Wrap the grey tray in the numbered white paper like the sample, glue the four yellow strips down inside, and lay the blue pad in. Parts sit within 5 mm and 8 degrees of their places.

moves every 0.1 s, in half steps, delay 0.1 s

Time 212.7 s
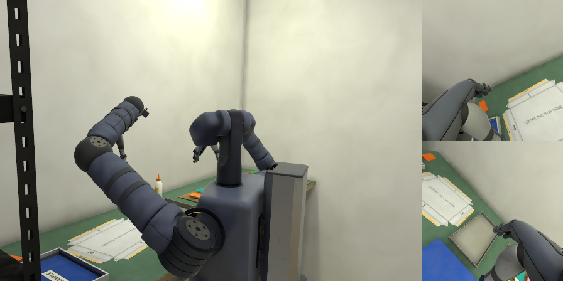C509 R501580605500600500407500537096t515488623i521606624m504606625r487607622l472604602e572593603 L415568545500600500593500463096t515512623i521394624m504394625r487393622l472396602e429546460

hold
R500496500 L500498500
R500490500e500490500 L500490500e500490500
R500480500e502480499 L499478498e500478500
R499470498e502470499 L499470498e499470498
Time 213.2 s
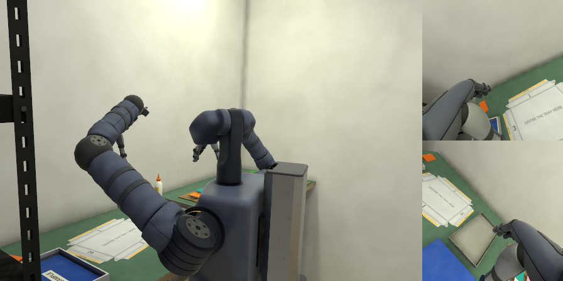C509 R501577605500600500407500537096t515488623i521606624m504606625r487607622l472604602e572591604 L415565546500600500593500463096t515512623i521394624m504394625r487393622l472396602e430544460

R501462497e498462501 L499462498e500464500
R499454498e494458502 L500454500e503458501
R500450500e493454504 L500450500e503456503
R500454500e496456501 L502454499e502458499
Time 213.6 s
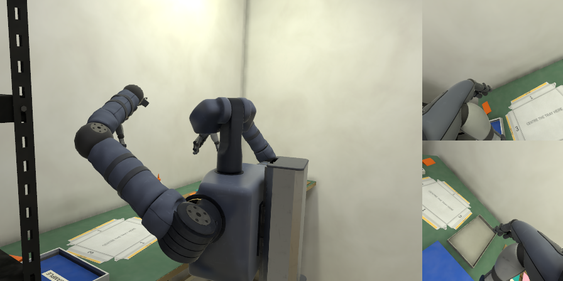C509 R501567605500600500407500537096t515488623i521606624m504606625r487607622l472604602e571582604 L415555545500600500593500463096t515512623i521394624m504394625r487393622l472396602e430535460

R500460500e500460500 L502460499e500460500
R500462500e502462499 L500460500e500460500
R500460500e502460499 L499460498e500460500
R500460500e500462500 L499462498e499462498
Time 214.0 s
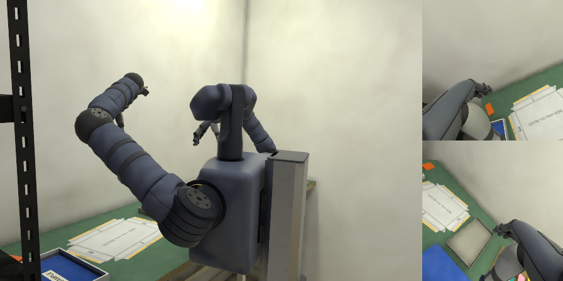C509 R501558605500600500407500537096t515488623i521606624m504606625r487607622l472604602e571573604 L415546545500600500593500463096t515512623i521394624m504394625r487393622l472396602e430526460

R501464497e500464500 L500464500e500462500
R501460497e500462500 L500460500e500462500
R500460500e500460500 L500460500e500462500
R500462500e502462499 L500464500e498462501
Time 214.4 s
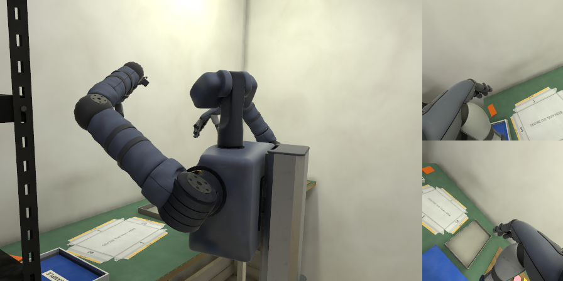C509 R501550605500600500407500537096t515488623i521606624m504606625r487607622l472604602e571566604 L415539545500600500593500463096t515512623i521394624m504394625r487393622l472396602e430519460

R500462500e502460499 L500462500e499460498
R500458500e500460500 L499458498e500458500
R500458500e498458501 L499456498e500458500
R499460498e502458499 L502458499e500460500
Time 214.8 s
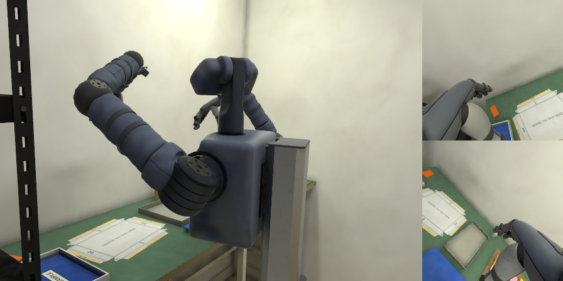C509 R501542605500600500407500537096t515488623i521606624m504606625r487607622l472604602e571558604 L415530545500600500593500463096t515512623i521394624m504394625r487393622l472396602e430510460

R499460498e502460499 L502462499e500460500
R500460500e500462500 L500462500e500460500
R500460500e500460500 L499460498e500460500
R500462500e500462500 L499462498e500462500
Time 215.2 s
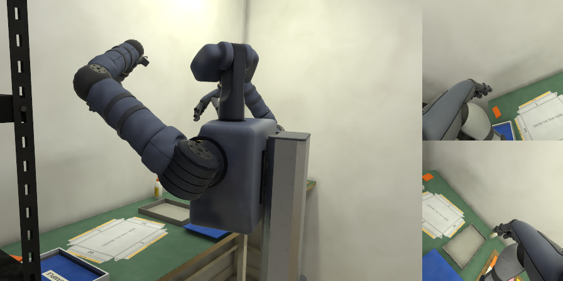C509 R501533605500600500407500537096t515488623i521606624m504606625r487607622l472604602e571548604 L415521545500600500593500463096t515512623i521394624m504394625r487393622l472396602e430501460

R500464500e500464500 L500462500e500464500
R500462500e500464500 L500462500e498462501
R499466498e507464496 L500468500e495462497
R501476497e511470494 L499476498e495468497
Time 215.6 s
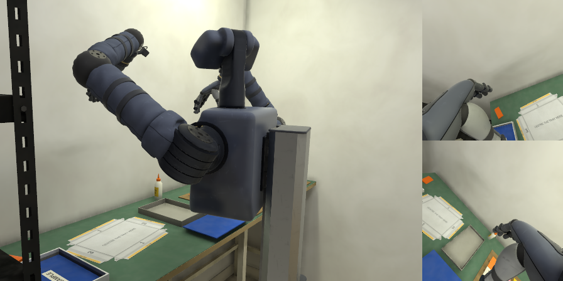C509 R501524605500600500407500537096t515488623i521606624m504606625r487607622l472604602e571540604 L415513545500600500593500463096t515512623i521394624m504394625r487393622l472396602e430493460

R502486499e507482496 L499486498e497482499
hold
hold
hold
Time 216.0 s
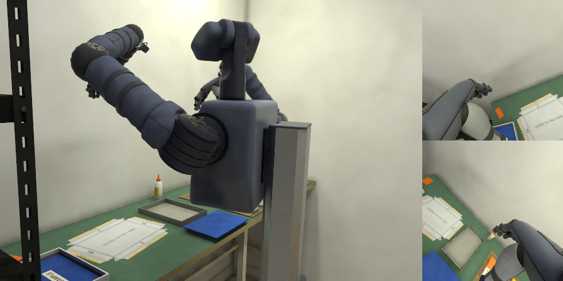C509 R501522605500600500407500537096t515488623i521606624m504606625r487607622l472604602e573536603 L415510545500600500593500463096t515512623i521394624m504394625r487393622l472396602e429488460

B500500497
R499498498 B500500490
B500500480
L503498501 B500500471
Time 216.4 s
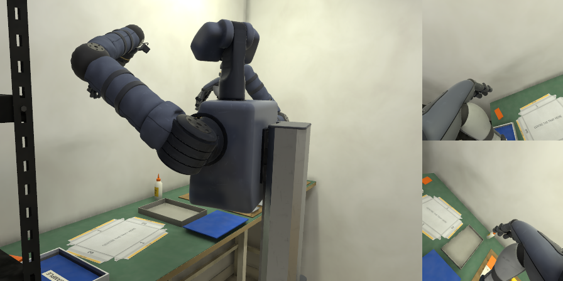C509 R504522606500600500408500540096t515488623i521606624m504606625r487607622l472604602e576536602 L417510548500600500592500460096t515512623i521394624m504394625r487393622l472396602e429488463

R504500501 B500500463
B500500455
R503500501 L503498501 B500500447
B500500441
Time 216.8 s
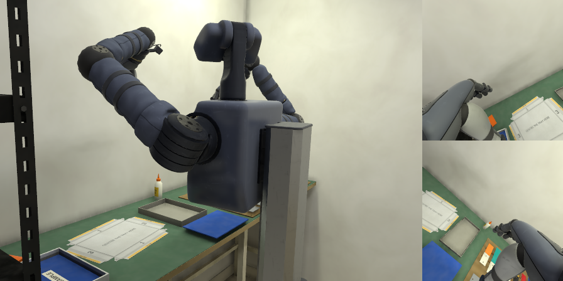C509 R520522608500600500413500550096t515488623i521606624m504606625r487607622l472604602e588536597 L426510561500600500587500450096t515512623i521394624m504394625r487393622l472396602e429488472

R502498499 B500500435
R504498499 L502500499 B500500430
B500500426
B500500423
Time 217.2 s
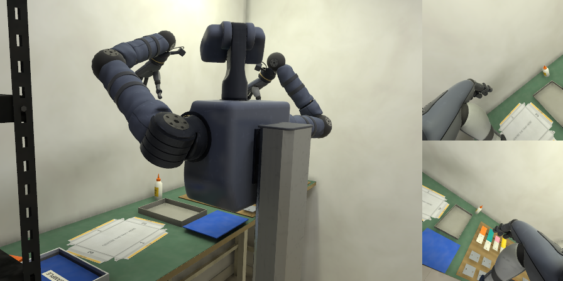C509 R548522606500600500425500566096t515488623i521606624m504606625r487607622l472604602e612536583 L447510580500600500575500434096t515512623i521394624m504394625r487393622l472396602e431488492

L502498499 B500500421
B500500420
B500500420
B500500421
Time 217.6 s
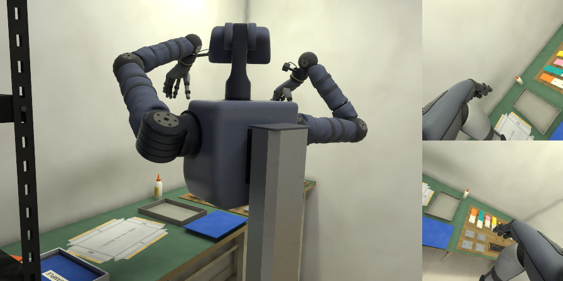C509 R584522596500600500446500584096t515488623i521606624m504606625r487607622l472604602e641536553 L479510598500600500554500416096t515512623i521394624m504394625r487393622l472396602e441488520

B500500423
B500500426
B500500431
B500500436
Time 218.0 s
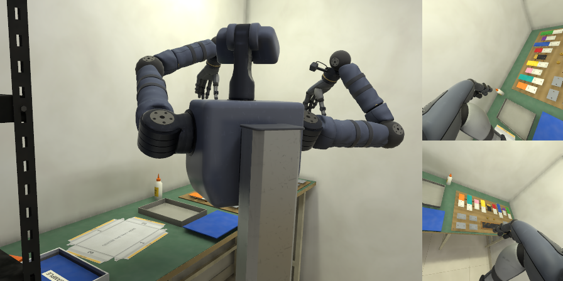C509 R611522580500600500467500594096t515488623i521606624m504606625r487607622l472604602e656536525 L509510606500600500533500406096t515512623i521394624m504394625r487393622l472396602e454488539

B500500442
L496500499 B500500449
R496500501 B500500457
B500500465
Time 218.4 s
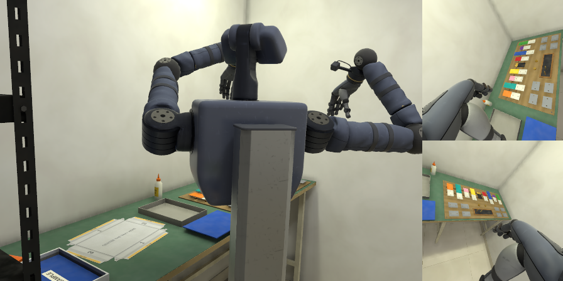C509 R627522565500600500482500598096t515488623i521606624m504606625r487607622l472604602e663536504 L531510607500600500518500402096t515512623i521394624m504394625r487393622l472396602e466488550

B500500473
L496500499 B500500482
B500500491
R496498501 B505500498
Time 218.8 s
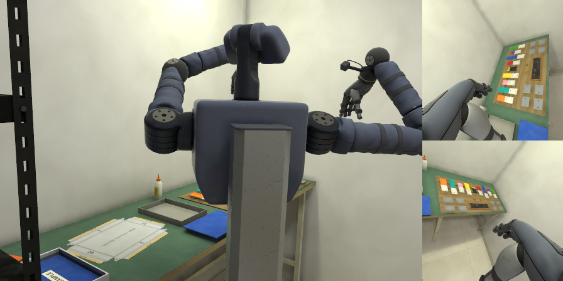C509 R632522560500600500488500599096t515488623i521606624m504606625r487607622l472604602e665536496 L539510607500600500512500401096t515512623i521394624m504394625r487393622l472396602e470488553

L496500501 B517500500
B532500501
B545500501
B552500500
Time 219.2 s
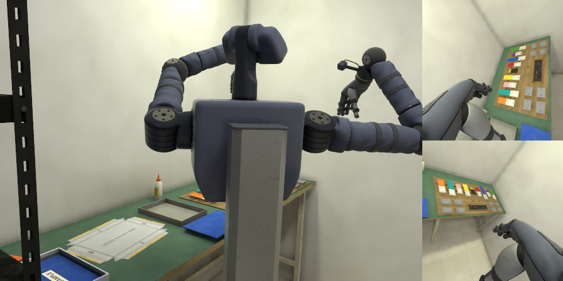C509 R630521570500600501488499599096t515488623i521606624m504606625r487607622l472604602e663536508 L537509618500600501512501401096t515512623i521394624m504394625r487393622l472396602e469488566

B553500500
B548500500
B537500500
B522500500
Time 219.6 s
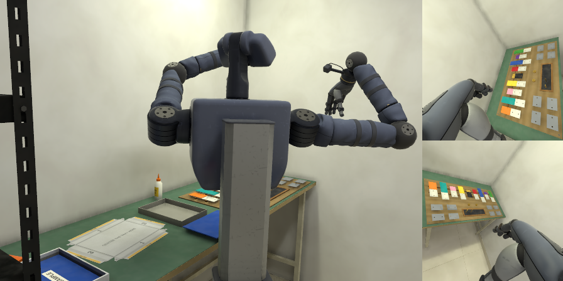C509 R628522593500600500488500599096t515488623i521606624m504606625r487607622l472604602e661536526 L534511641500600499512499401096t515512623i521394624m504394625r487393622l472396602e467489583

B508500501
B500500507
B498500517
B499500528
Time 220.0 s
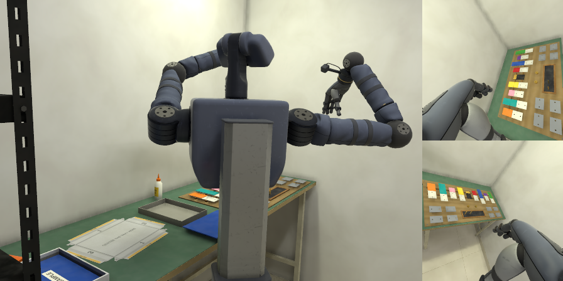C509 R626522596500600500486500599096t515488623i521606624m504606625r487607622l472604602e660536534 L532510641500600500514500401096t515512623i521394624m504394625r487393622l472396602e464488587

R494500508 L494502506 B500500537
B501500545
B501500553
L497498497 B500500560
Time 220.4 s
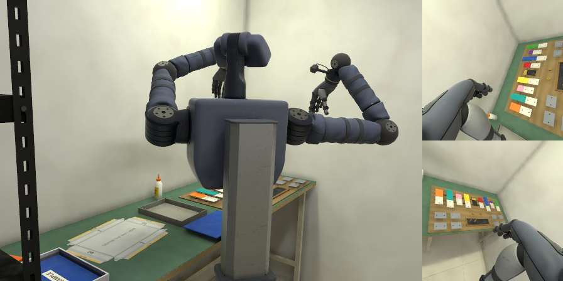C509 R613522611500600500473500596096t515488623i521606624m504606625r487607622l472604602e655536552 L513510643500600500527500404096t515512623i521394624m504394625r487393622l472396602e454488578

R498498494 L498498494 B499500566
B500500570
L497500499 B500500574
R497500503 B500500578
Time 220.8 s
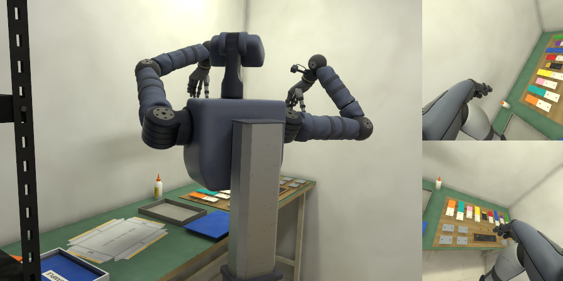C509 R589522626500600500453500588096t515488623i521606624m504606625r487607622l472604602e642536579 L484510636500600500547500412096t515512623i521394624m504394625r487393622l472396602e440488562

B500500580
B500500579
B500500578
B500500576
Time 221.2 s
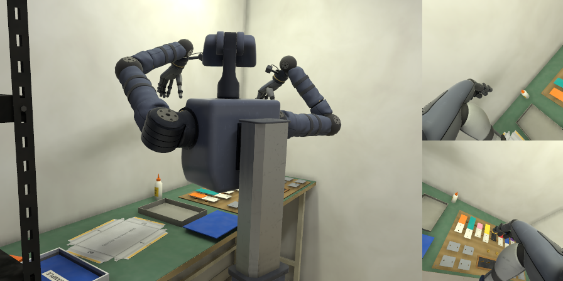C509 R561522638500600500435500576096t515488623i521606624m504606625r487607622l472604602e627536600 L457510625500600500565500424096t515512623i521394624m504394625r487393622l472396602e431489545

B500500573
B500500568
B500500563
B500500556
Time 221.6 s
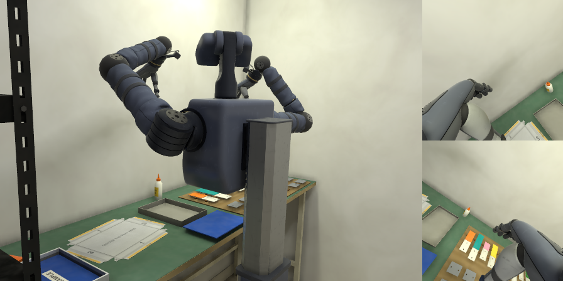C509 R532522643500600500420500560096t515488623i521606624m504606625r487607622l472604602e604536621 L433510608500600500580500440096t515512623i521394624m504394625r487393622l472396602e425489524

B500500548
B500500539
R504500501 L503500501 B500500531
L503500503 B500500522
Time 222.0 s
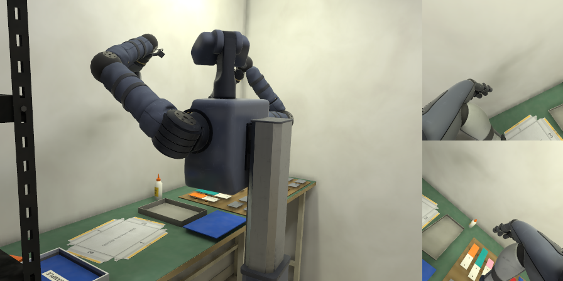C509 R513522642500600500412500548096t515488623i521606624m504606625r487607622l472604602e586535631 L420510594500600500588500452096t515512623i521394624m504394625r487393622l472396602e424489508

B500500512
R503500501 L503498501
hold
hold
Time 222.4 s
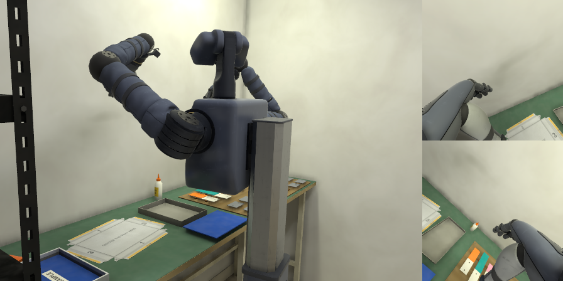C509 R509522642500600500411500546096t515488623i521606624m504606625r487607622l472604602e580536634 L418510591500600500589500454096t515512623i521394624m504394625r487393622l472396602e424489504

hold
R499500498
hold
hold
hold
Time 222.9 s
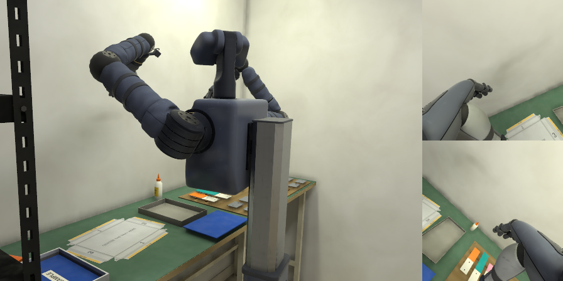C509 R509522642500600500411500546096t515488623i521606624m504606625r487607622l472604602e581536634 L418510591500600500589500454096t515512623i521394624m504394625r487393622l472396602e424488504

R492518509496504506500t500507501i500493501m500492500r500493500l500495503
R481540519491508511500t500512501i500488501m500488500r500488500l500491505e518532485
R473560526484510516500t500512501i500487501m500488500r500488500l501491504e521546480
R465574533482512521500t500503501i500499500m500499500r500494500e520556477
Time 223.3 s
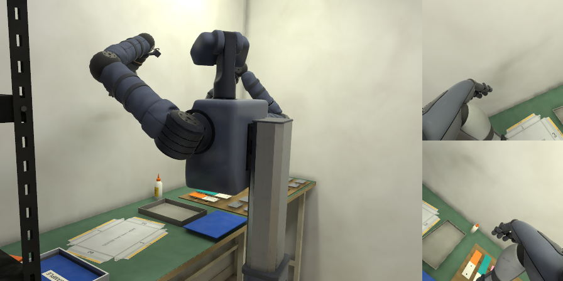C509 R506528645494600495413497549083t515497624i521595626m504597625r488597622l472597606e583539632 L418510591500600500589500454096t515512623i521394624m504394625r487393622l472396602e425489504

R462580538480514523500t500514501i500494501m500497500r500495500l500496502e520560472
R463582536480516523500t500503500i500497500m500495500r500496500e516556471
R463580534480516523500t500500499i500498499m500495500e519546468
R463582534480516523500t500497499i500499499m500497500e518534471
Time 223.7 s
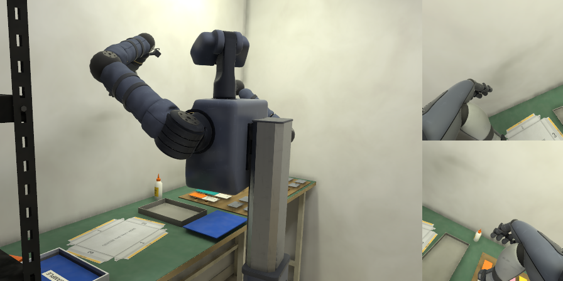C509 R496547653474595480421491560071t515505625i521590626m504591625r488590622l472592608e588553625 L418510591500600500589500454096t515512623i521394624m504394625r487393622l472396602e424488504

R463582536480516523500t500510500i500496500m500497500
R462582538480516523500t500501500i500499500m500499500
R462582536480516523500
R463582536482516523500
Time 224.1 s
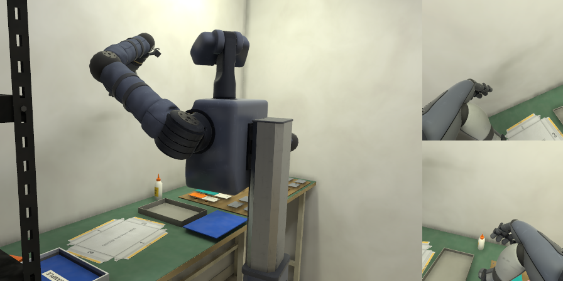C509 R487565661455584471430488570067t515507625i521588625m504589625r488590622l472592608e590559620 L418510591500600500589500454096t515512623i521394624m504394625r487393622l472396602e424489504

R463582536482516523500e497520492
R463582536480516523500e491520497
R463584536480516523500e484526501
R462584536480516523500
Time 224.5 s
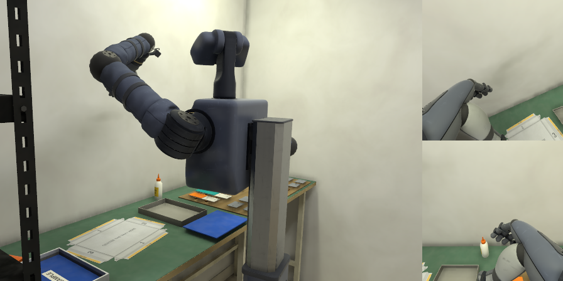C509 R480581667440572466439487578069t515505625i521589625m504589625r488590622l472592608e588563620 L418510591500600500589500454096t515512623i521394624m504394625r487393622l472396602e424488504

R462584536480516523500
R463582536480516523500
R463584536482516523500
R463584534482516523500
